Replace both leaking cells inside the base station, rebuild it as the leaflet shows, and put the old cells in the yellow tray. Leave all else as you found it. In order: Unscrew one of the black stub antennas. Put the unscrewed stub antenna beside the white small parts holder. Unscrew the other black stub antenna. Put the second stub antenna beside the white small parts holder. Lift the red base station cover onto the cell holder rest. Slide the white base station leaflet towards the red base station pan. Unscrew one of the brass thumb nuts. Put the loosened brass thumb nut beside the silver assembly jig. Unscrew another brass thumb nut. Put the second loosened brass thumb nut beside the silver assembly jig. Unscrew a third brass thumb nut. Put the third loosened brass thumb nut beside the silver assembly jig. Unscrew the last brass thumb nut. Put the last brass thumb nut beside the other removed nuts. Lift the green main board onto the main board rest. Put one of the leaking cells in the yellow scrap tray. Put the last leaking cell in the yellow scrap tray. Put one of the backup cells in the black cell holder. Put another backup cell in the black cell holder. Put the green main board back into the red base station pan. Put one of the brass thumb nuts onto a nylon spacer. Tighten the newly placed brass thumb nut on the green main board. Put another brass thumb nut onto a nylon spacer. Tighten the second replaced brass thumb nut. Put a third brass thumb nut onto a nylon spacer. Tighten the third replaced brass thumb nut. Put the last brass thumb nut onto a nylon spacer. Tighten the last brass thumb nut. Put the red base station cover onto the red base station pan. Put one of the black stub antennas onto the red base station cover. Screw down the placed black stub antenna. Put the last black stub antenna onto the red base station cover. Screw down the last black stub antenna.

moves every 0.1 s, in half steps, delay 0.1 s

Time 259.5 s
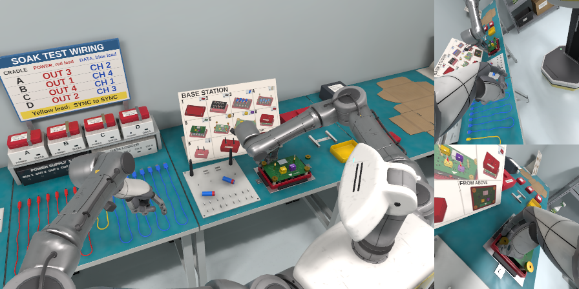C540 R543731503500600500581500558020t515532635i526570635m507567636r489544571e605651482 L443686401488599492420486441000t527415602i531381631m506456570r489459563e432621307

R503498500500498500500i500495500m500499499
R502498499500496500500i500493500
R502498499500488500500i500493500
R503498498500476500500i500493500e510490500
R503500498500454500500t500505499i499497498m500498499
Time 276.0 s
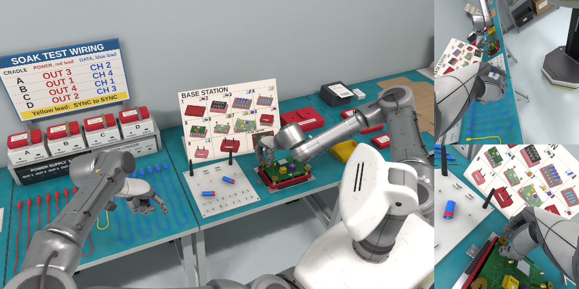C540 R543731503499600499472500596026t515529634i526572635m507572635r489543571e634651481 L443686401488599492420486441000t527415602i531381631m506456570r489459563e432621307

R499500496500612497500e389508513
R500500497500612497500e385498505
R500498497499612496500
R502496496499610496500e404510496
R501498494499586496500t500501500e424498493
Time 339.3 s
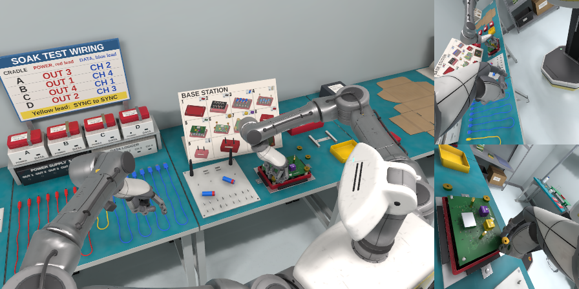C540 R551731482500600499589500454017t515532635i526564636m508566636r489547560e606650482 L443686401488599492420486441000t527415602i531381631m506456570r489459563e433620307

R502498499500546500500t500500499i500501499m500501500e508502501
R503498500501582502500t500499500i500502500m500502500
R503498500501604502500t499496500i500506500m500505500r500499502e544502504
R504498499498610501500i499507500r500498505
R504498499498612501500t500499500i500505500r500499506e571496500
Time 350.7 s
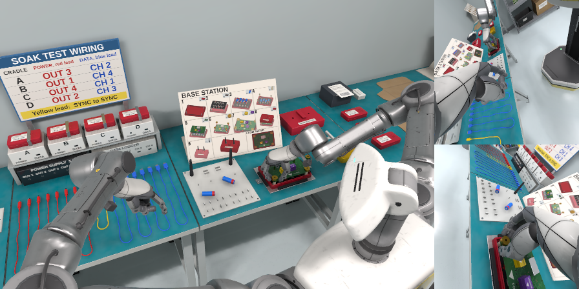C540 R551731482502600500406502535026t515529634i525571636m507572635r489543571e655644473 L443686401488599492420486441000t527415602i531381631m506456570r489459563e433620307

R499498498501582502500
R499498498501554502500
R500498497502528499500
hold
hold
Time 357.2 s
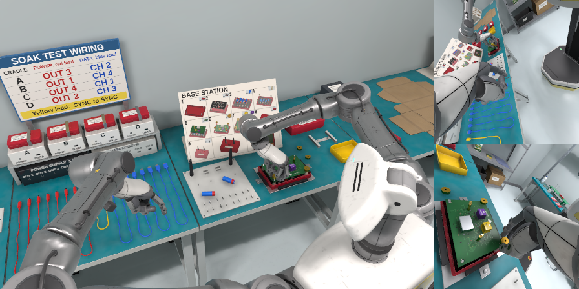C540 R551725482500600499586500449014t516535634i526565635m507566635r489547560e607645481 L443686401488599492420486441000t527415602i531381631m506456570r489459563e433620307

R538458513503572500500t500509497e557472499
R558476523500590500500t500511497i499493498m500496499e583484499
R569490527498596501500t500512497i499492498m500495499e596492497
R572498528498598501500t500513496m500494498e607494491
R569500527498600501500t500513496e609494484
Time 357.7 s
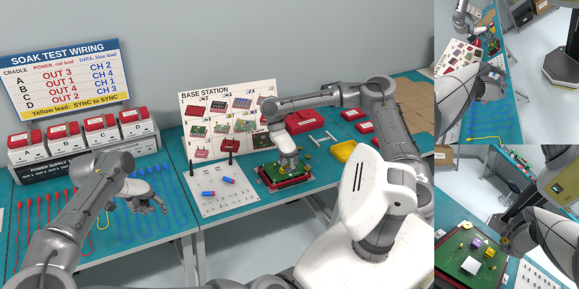C540 R564719487500600501528501404013t516536634i526564636m507566635r489547560e628640480 L443686401488599492420486441000t527415602i531381631m506456570r489459563e433620307

R571500526498600501500t500513496i498492497e611494477
R571502526498598501500t500513496e612494469
R571502526500598500500t500513496e611490460
R569502527500598500500t500513496e607490452
R569500527500598500500t500513496e606488444
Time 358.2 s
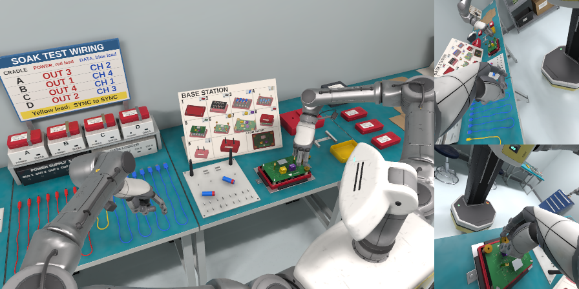C540 R581720494501600500444501417013t516536634i526564635m507566635r489547560e658637471 L443686401488599492420486441000t527415602i531381631m506456570r489459563e433620307

R571500526501598502500t500513496e601488437
R570506525501598502500t500513496e594488432
R570514525501598502500t500513496e584494432
R556538520501580502500t500513496e559504452
R536566510501550502500t500513496e523514484
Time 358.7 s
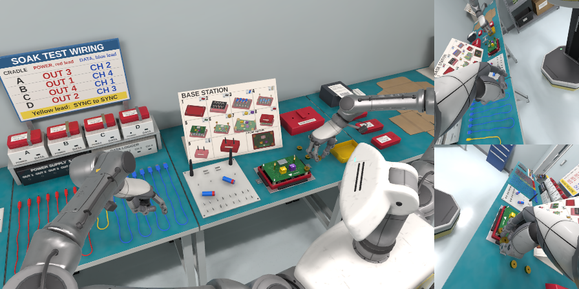C540 R598723501501600500401501486013t516536634i526564635m507566635r489547560e680635454 L443686401488599492420486441000t527415602i531381631m506456570r489459563e433620307

R518580504501524502500t500513496e496514508
R506572501t500513496
R502552499t500513496
R502532496t500513496
R503516498t500513496
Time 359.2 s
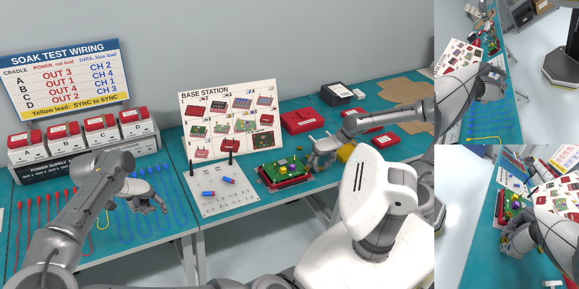C540 R600739501500600499400500497013t516536634i526564635m507566635r489547560e678638457 L443686401488599492420486441000t527415602i531381631m506456570r489459563e433620307

R502506499t500508498i498494498m500496498
Rt500508498
Rt500510497
Rt500509498m500497499
Rt500504499i499497499m500498499
R500498497t500499500i501500500m500500501
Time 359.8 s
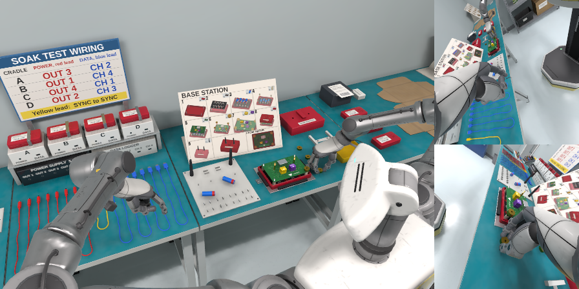C540 R600740501500600500400500497014t516535634i526564635m507566635r489547560e678639457 L443686401488599492420486441000t527415602i531381631m506456570r489459563e433620307

Ri500501500m500501500
R500496500
R502482499t500499500i499501500m500501500
R500458497i500502500m500502500
R496434495t499495500i500506500m500506500r500499501
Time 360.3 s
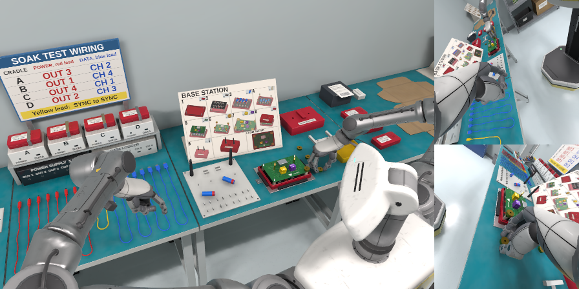C540 R600736502500600500400500497018t516533634i526566636m507568635r489547560e679638456 L443686401488599492420486441000t527415602i531381631m506456570r489459563e433620307

R488416494t499494500i500509500m500507500r500498505
R480418490499518498500i500506500m500505500r500497507
R475434487499544498500t500498500r500498507
R476458488500562500500r500499506
R480478490501568502500
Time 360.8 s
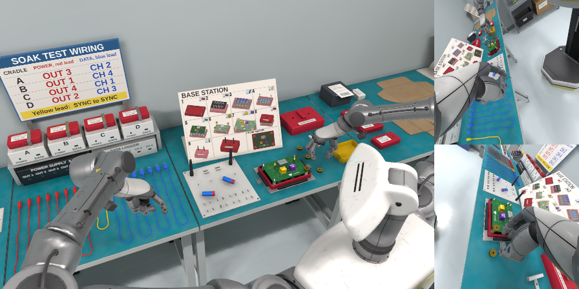C540 R596719500501600499403501523031t515527634i526574636m507575635r489543569e685634448 L443686401488599492420486441000t527415602i531381631m506456570r489459563e433620307

R484494489501566502500
R484500489501568502500r500500501
R484502489501574502500
R484500489501580502500
R483500491501586502500e465504540
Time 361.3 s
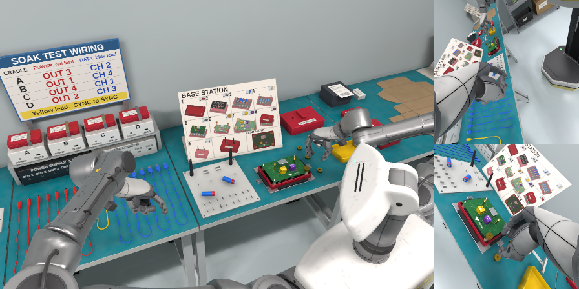C540 R592718498501600499437501577031t515527634i526574636m507575635r489543571e686636449 L443686401488599492420486441000t527415602i531381631m506456570r489459563e433620307

R483500491503590500500e444502556
R481500492503592500500e426502568
R483502491502592499500
R483502491500592497500
R484508489498590497500
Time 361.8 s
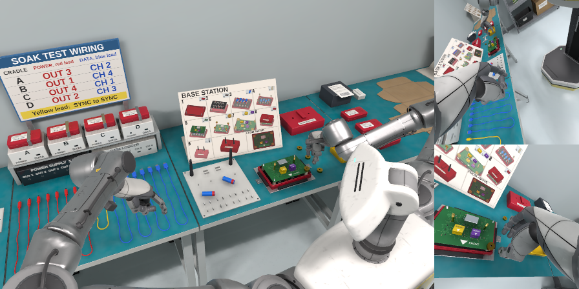C540 R587718496498600500513500599031t515527634i526574636m507575635r489543571e668637464 L443686401488599492420485441000t527415602i531381631m506456570r489459563e433620307

R485522491498584497500e393504560
R488538491499566496500e404510549
R495548494499536496500
R502548496
R503538498
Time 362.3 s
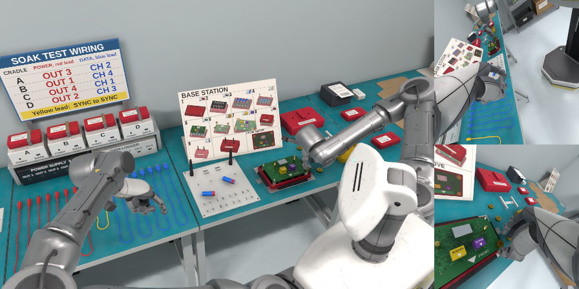C540 R584728495500600500557500582031t515527634i526574636m507575635r489543571e651640474 L443686401488599492420486441000t527415602i531381631m506456570r489459563e433620307

R502524499
R502512499
hold
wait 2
R500498497t500503500i500496500m500498500
Rt501505500i500494500m500495500
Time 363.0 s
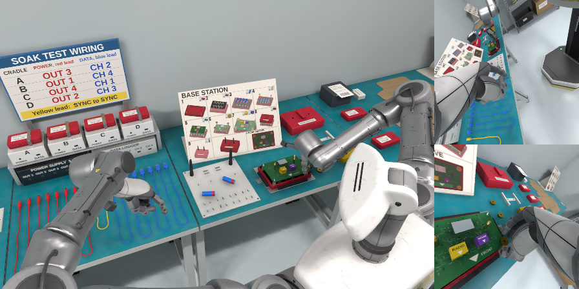C540 R584731495500600499556500583031t515527634i526574636m507575635r489543571e650642475 L443686401488599492420486441000t527415602i531381631m506456570r489459563e433620307

Rt501505500i500494500
R500498497500498500500t501504500i500494500m500495500
Rt501504500i500494500m500495500
Rt501504500i500494500m500495500
R502498499t500499500i499499499m500495500
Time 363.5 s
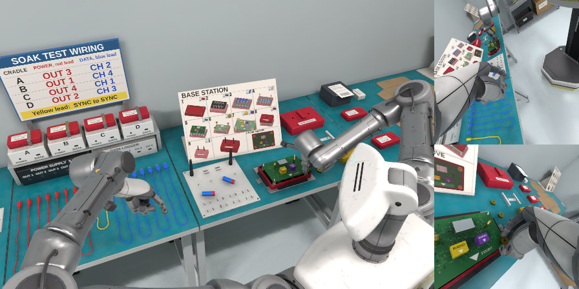C540 R584731495500600499556500583017t516533634i526566636m507567635r489543571e650642475 L443686401488599492420486441000t527415602i531381631m506456570r489459563e433620307

R502498499500496500500t501506498i499495498m500498499
R500498497500484500500t502518494i498490496m500493496r500500497
R500498497501472502500t503527490i497486495m499490494
R502498499501466502500t502525491m499489495r500500497
R502498499500466500500t502525491i497486495r500500497
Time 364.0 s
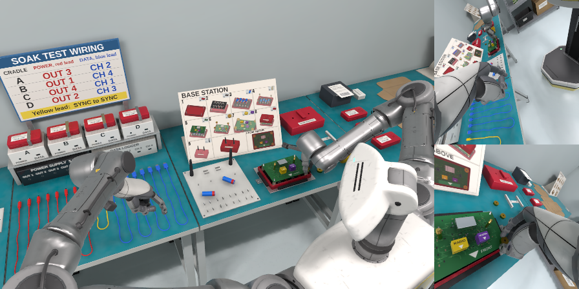C540 R584731495500600500544500590013t516535634i526564635m506566635r489543569e654643473 L443686401488599492420486441000t527415602i531381631m506456570r489459563e433620307

R502498499500466500500t503527489i497485494m500488494r500500497
R502498499500464500500t503528489r500500497e529494485
R502498499501464502500t502527489r500501497
R502498499501466502500t502527489r500501497
R503498498500480500500t502527489r500501497
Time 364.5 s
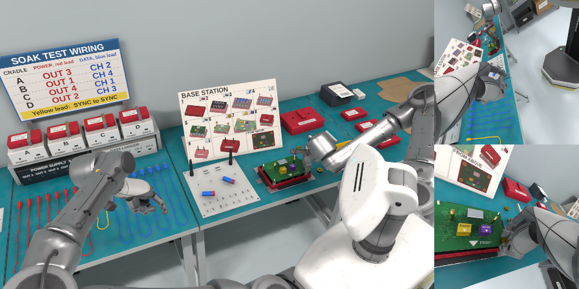C540 R584731495500600500514500599013t516535634i525564635m507566634r489544564e662642469 L443686401488599492420486441000t527415602i531381631m506456570r489459563e433620307

R502498499500492500500t502527489
R502498499t502527489r500501498
Rt502527489
R502498499500498500500t501525490i498486495m499489495r500502499
R502498499500488500500t501522492i499488496m500490496
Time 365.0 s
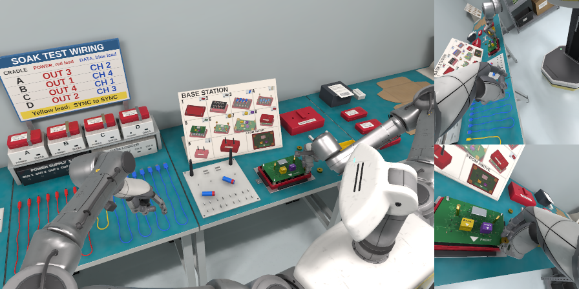C540 R584731495500600500507500600013t516535634i525564635m507566634r489546560e663642469 L443686401488599492420486441000t527415602i531381631m506456570r489459563e433620307

R502498499500476500500t500519494i499489497m500492497
R502498499498456501500t500517494i498490497
R502498499498436501500t500516495i498491497m499492497
R502498499500414503500t499515495m500493497e557488456
R502498499501400502500t499515495
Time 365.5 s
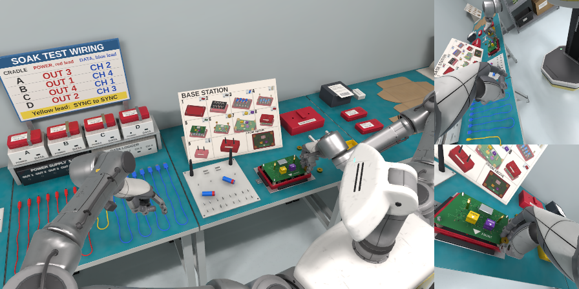C540 R584731495501600499470501595014t516535634i526564636m506566635r489547560e674641462 L443686401488599492420486441000t527415602i531381631m506456570r489459563e433620307

R503498498501398502500t499515496i498493498m500494498
R503500498498404501500t499514496
R502498499498422501500t499514496
R500498500500444503500t499513495i499492497e482468503
R500498500500458503500t499513495
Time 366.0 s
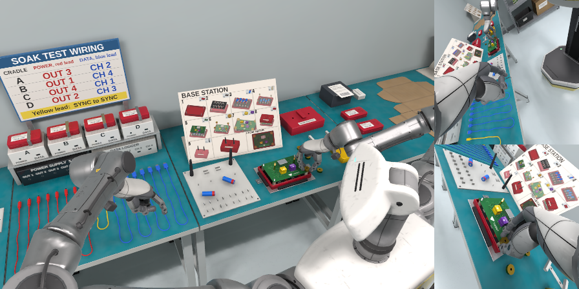C540 R584731495501600500413501549014t516535634i526564636m506566635r489547560e678637456 L443686401488599492420486441000t527415602i531381631m506456570r489459563e433620307

R500498500498462501500t499514496m500495498
R502498499499464498500t499514496i499493498e455456517
R501498502500464497500t499514496
R502500499500456497500t499514496e481506518
R500498497500448497500t499513496
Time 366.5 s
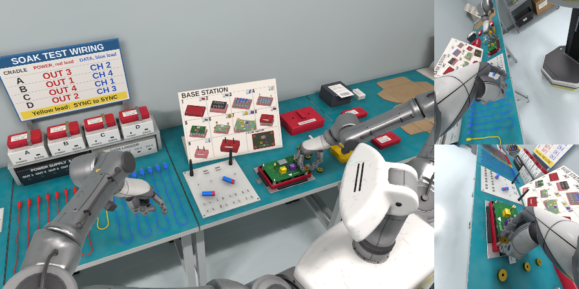C540 R584731495500600500401500512014t516534634i527564636m507566635r489547560e670628460 L443686401488599492420486441000t527415602i531381631m506456570r489459563e433620307

R500498497499444498500t499513496
R499500496497438500500t498513496
R499498496497420500500t498513496
R499498496499402498500t498513496e438532548
R499498496499394498500t498513496
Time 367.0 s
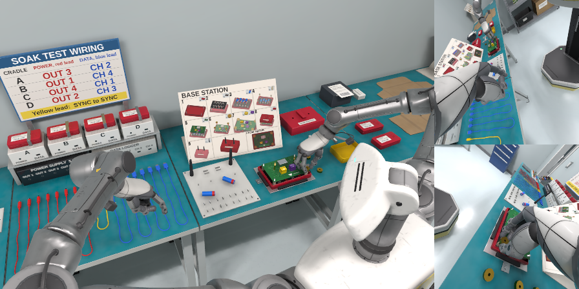C540 R584731495500600501408501462014t516535634i527564636m507566635r489547560e667635465 L443686401488599492420486441000t527415602i531381631m506456570r489459563e433620307

R498498497499392498500t498513496e415528551
R499500496499392498500t498513496
R500500497498390497500t498513496e409520540
R500498497499390496500t498513496
R500498497500390497500t498513496e421510526
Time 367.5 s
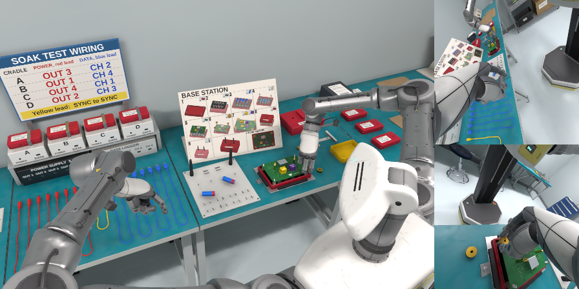C540 R584731495499600501478500402014t516534634i527563636m507566635r489547560e649641475 L443686401488599492420485441000t527415602i531381631m506456570r489459563e433620307

R500500497500392497500t498513496
R500498497502396496500t498513496e437496513
R500498497502414496500t498513496
R500498497500436497500t498513496
R500500497500464497500t498513496
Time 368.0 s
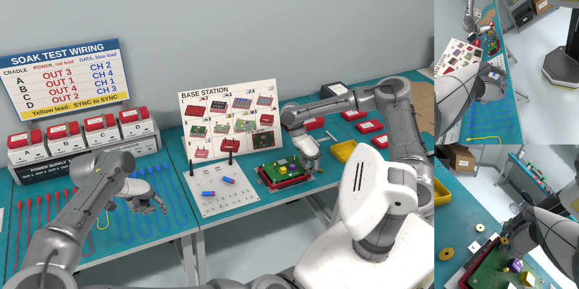C540 R584731495499600500568500426014t516535634i527564636m507566635r489547560e634641480 L443686401488599492420486441000t527415602i531381631m506456570r489459563e433620307

Rt498513496
R502498499t498513496
Rt498513496
Rt499509497i498495498m500496498
Rt500503499i499499499m500499499
R502500499501502502500t500499500i500501500m500501500
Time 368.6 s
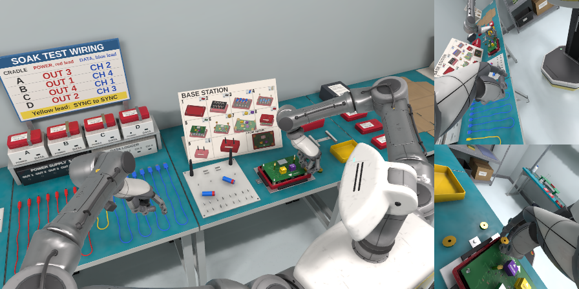C540 R584731495500600500575500434015t516534634i526564636m507566635r489547560e633642480 L443686401488599492420486441000t527415602i531381631m506456570r489459563e433620307

R502498499501510502500e497496500
R502498499500524500500t500499500m500501500
R502498499500560500500t500499500i500501500m500501500
R502500499500592500500t499497500i500503500m500503500e525502496
R502500499500608500500t499497500i500504500m500503500
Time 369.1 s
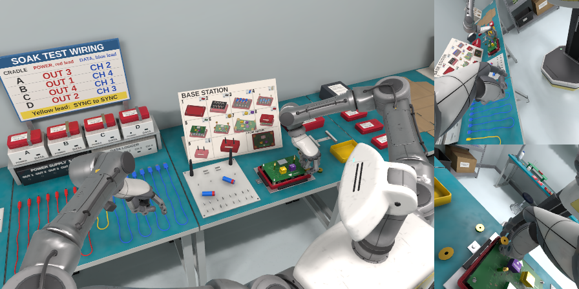C540 R584731495500600500544500410020t515532634i527567636m507568635r489547560e636641479 L443686401488599492420486441000t527415602i531381631m506456570r489459563e433620307

R502498499500612500500t500498500
R503498498500612503500i500503500m500501500r500498504e565492480
R504496499500612503500i499503499m500501500r500499505
R503496500500612503500r500499506
R502498499500612503500i499501500r500499505e581484460
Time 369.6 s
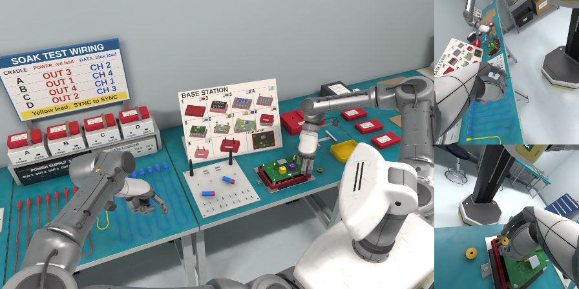C540 R584731495501600500457501410025t515530634i526571635m507571635r489546564e649639475 L443686401488599492420486441000t527415602i531381631m506456570r489459563e433620307

R503498498501612502500r500498505
R503498498501608502500e566470454
R503498498502594503500r500499502
R502498499502580503500r500500501
R498498501502570503500i499499500r500500501e510460477
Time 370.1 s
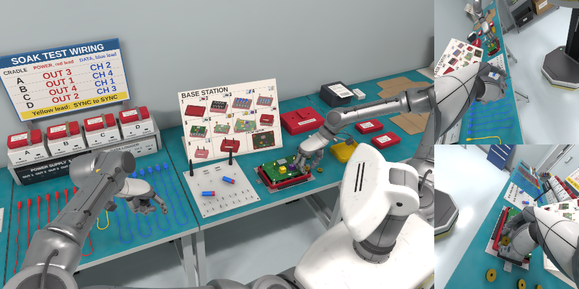C540 R585731494502600499401502486026t515530634i528572636m507571635r489543570e669631462 L443686401488599492420486441000t527415602i531381631m506456570r489459563e433620307

R496498505502556503500i498499500
R496496511502542503500m500500501e487462493
R497500502501532502500i498501500e501490494
R501498494501528502500
R505498491501528502500i500501500
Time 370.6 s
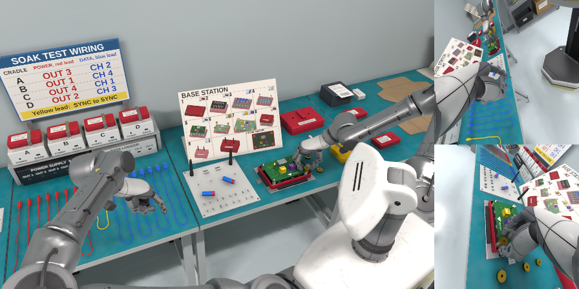C540 R583731495501600499402501522025t515530634i525571635m507571636r489543571e668625460 L443687402488599492420486441000t527415602i531381631m506456570r489459563e433620307

R506498495501530502500
R502498499501530502500
R500500500500544500500
R502500499500568500500
R502498499501588502500
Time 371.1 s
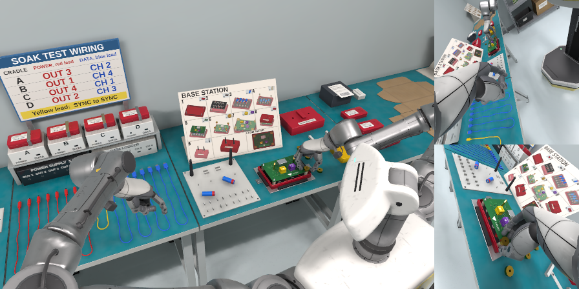C540 R584731495501600499415502553026t515530634i525572636m507571636r489543571e677635457 L443686401488599492420486441000t527415602i531381631m506456570r489459563e433620307

R502498499501600502500e474520528
R499498498503608500500m500500499
R496498498502610499500e418510561
R498500497502612499500
R500500497500612497500e394502562
